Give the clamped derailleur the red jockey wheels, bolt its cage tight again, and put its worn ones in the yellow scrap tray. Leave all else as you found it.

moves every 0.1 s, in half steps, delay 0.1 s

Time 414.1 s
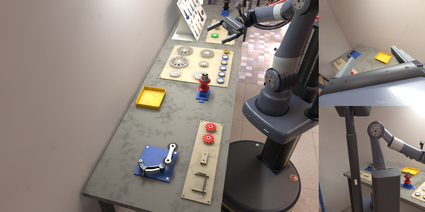C543 R559652530412518457455489588110e634597488

hold
B501503500
B505509500
B509519500
B514528500
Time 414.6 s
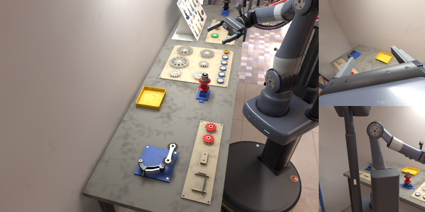C543 R559652527412518457455489588110e634597484

B518537500
B522545500
B524550500
B527555500
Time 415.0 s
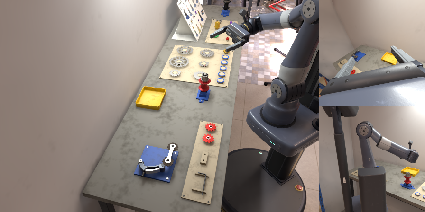C543 R561652502412518457455489588110e636597463

B529558500
B530560500
B529561501
B529561501
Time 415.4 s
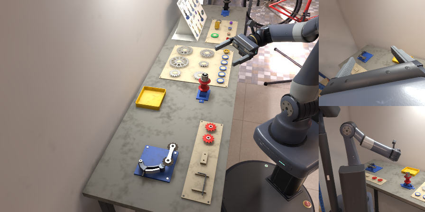C543 R563652477412518457455489588110e638597434

B528557500
B526553500
B523548500
B520540500
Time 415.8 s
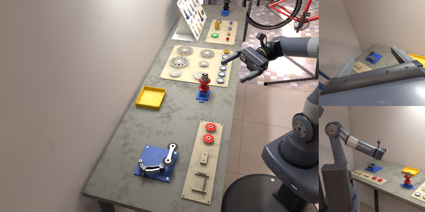C543 R565652450412518457455489588110e639597409

B516532500
B512524500
B507515500
hold
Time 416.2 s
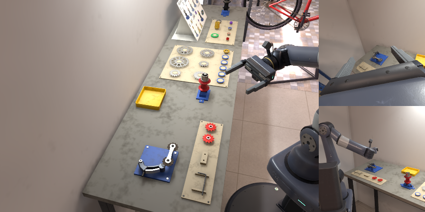C543 R566652438412518457455489588110e640597396

hold
R496502501499498496460 B500500500
R477506489493492481460
R455514478485484462460
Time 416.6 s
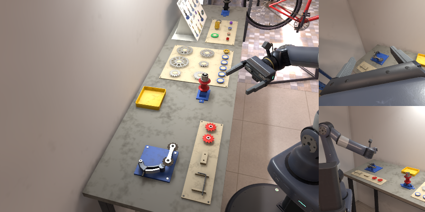C543 R562653436416524452450497587092e640597397

R431526472480478439460
R418540469481476421460
R410554465492482410460
R410564467504490410460
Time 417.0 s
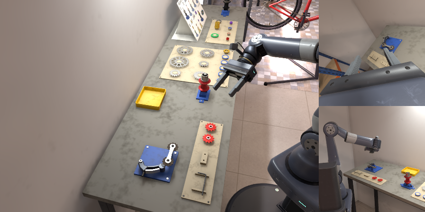C543 R547661430445555438446534577061e631598408

R411572472518498416460
R412578476529504421464
R416580478541512435500
R418584483550516446500
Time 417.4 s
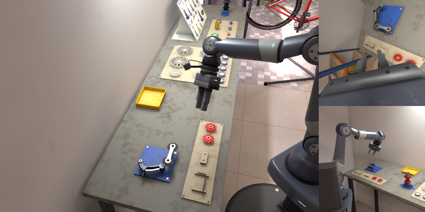C543 R528677425485587453471542586025e609604415

R421586485556520461500
R431584490556520477500
R442576494550516491500
R454568496538514499500
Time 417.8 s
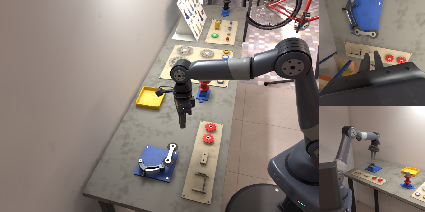C543 R513695422501600491490509599016e590612410

R470554496520508503500
R482540496
R494520499
R500506500
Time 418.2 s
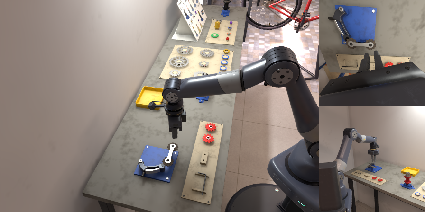C543 R508704421500600500494500600016e585616408

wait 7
R502498500
hold
hold
R500516498
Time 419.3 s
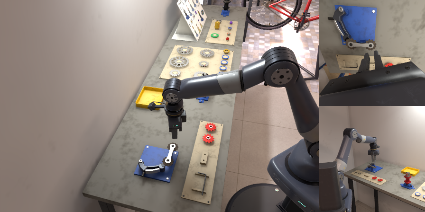C543 R508704422500600499493501600016e585616408

R496536497
R494548497
R494548497
R496542497
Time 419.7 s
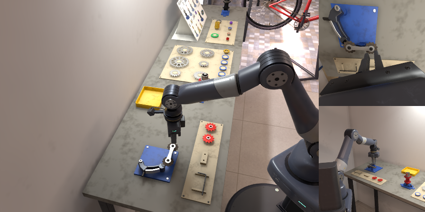C543 R506714421500600499494501600016e581619409

R498530498
R500516498
hold
hold
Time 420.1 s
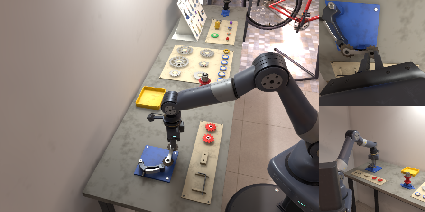C543 R506718421500600499494501600016e579620409

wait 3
R502502500
R502506500
R502510500
R502510500
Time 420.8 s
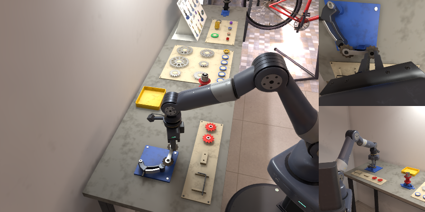C543 R506719421500600499494501600016e579621409

R502508500
R502498500
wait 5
R500498500
R500496502502500500484
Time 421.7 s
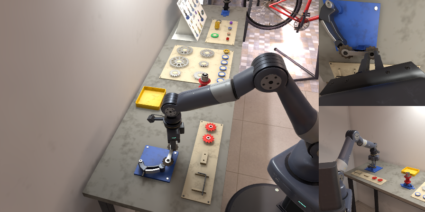C543 R506719421500600500494500600016e579621409

hold
hold
hold
R502498500500492500500
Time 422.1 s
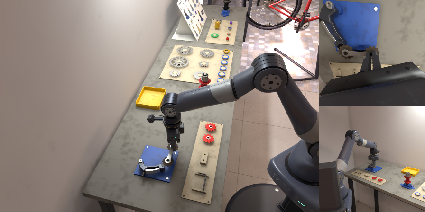C543 R506719421500600500494500600007e579621409

R502498500500450500500
R502498500498404500500
R502498500498384500500
R502498500498382500500
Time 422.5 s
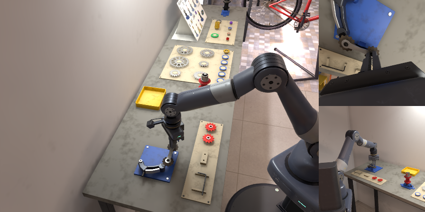C543 R506719421500600500440500580007e579621409

R502498500500378500500
R502498500500380500500
R502498500500380498500
R502498500500380498500
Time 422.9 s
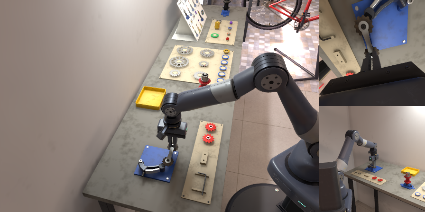C543 R506719421500600500400500503007e579621409

R502498500498380500500
R502498500498380500500
R502498500500380498500
R502498500500380498500
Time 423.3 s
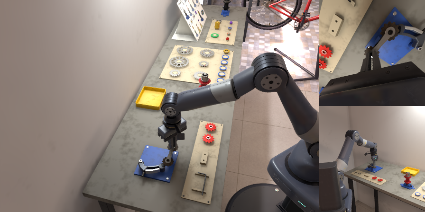C543 R506719421500600500435500424007e579621409

R502498500500380500500
R502498500498380500500
R502498500498378500500
R502498500500378498500
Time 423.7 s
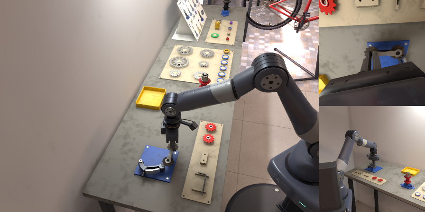C543 R506719421500600500530500405007e579621409

R502498500500378500500
R502498500500380500500
R502498500500378500500
R502498500500380500500
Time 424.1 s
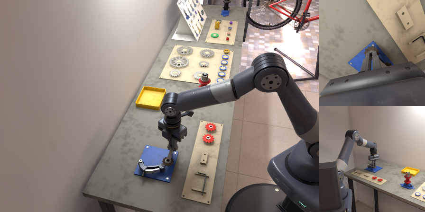C543 R506719421500600500588500453007e579621409

R502498500500378498500
R502498500500378498500
R502498500498378500500
R502498500498378500500
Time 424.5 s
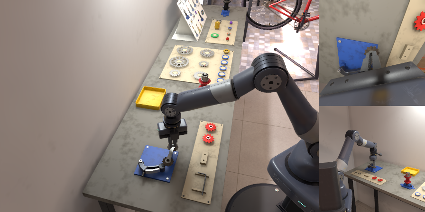C543 R506719421500600500586500550007e579621409

R502498500500380500500
R502498500500388500510
R502498500500430500509
R502498500500482500500
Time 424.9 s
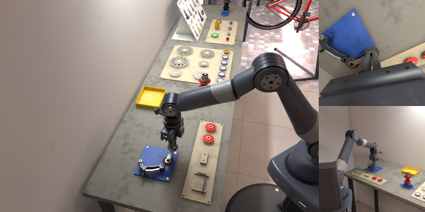C543 R506719421500600500540500592016e579620409

R502498500500546500500
R502498500500594500500
R502500500502616500500
R500500500502618500500
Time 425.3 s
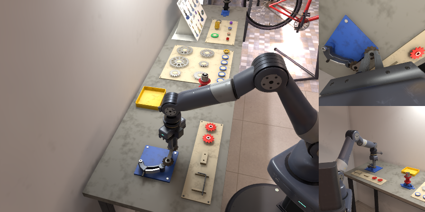C543 R506719421500600500582500557016e579621409

R500498500502622502500
R502498500502622502500
R502498500500622502500
R502500500500622502500
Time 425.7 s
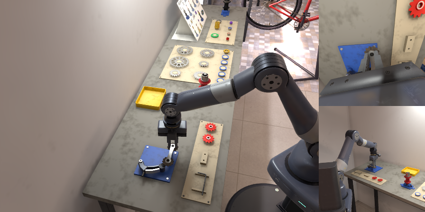C543 R506719421500600500596500470016e579620409

R502498500500620500500
R502498500500620500500
R502500500500620500500
R502500500502620500500
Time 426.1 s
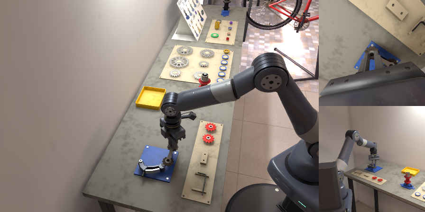C543 R506719421500600500537500407016e579621409

R500498500502620500500
R500498500500618502500
R502498500500620502500
R502498500502622502500
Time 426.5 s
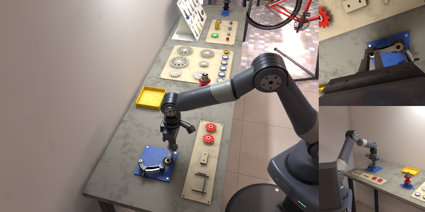C543 R506719421500600500441500419016e579621409

R502498500502620500500
R502500500500620500500
R502500500500620502500
R502498500502620502500
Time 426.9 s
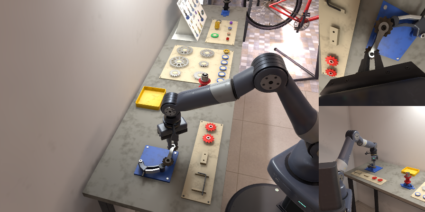C543 R506719421500600500400500495016e579621409

R502498498502620502500
R500498498500622502500
R502498500500620500500
R502500502500620500500
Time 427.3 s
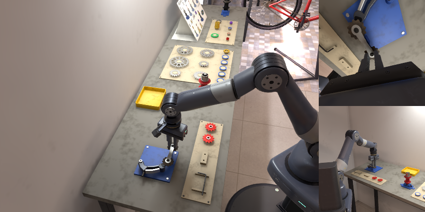C543 R506719421500600500434500575016e579621409

R502500500502620502500
R502498500502610502484
R502498500500570500500
hold
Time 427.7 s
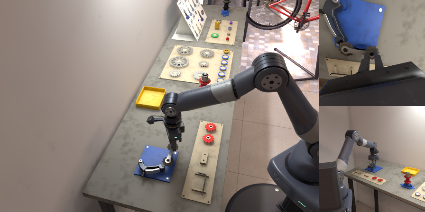C543 R506719421500600500493500600007e579620409

R500500500500504500500
hold
hold
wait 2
R502500500500450500500
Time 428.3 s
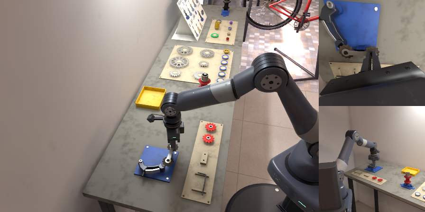C543 R506719421500600500493500600006e579621409

R502500500500400500500
R502500500500382500500
R502500500500382500500
R502500500500380498500
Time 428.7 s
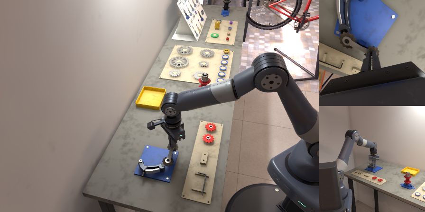C543 R506719421500600500431500572006e579620409

R502500500500380498500
R502500500498380498500
R502500500498380498500
R502500500498378498500
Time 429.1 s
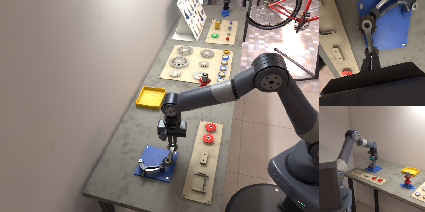C543 R506719421500600500400500492006e579621409

R502500500498378500500
R502500500498380500500
R502500500500382498500
R502500500500380498500
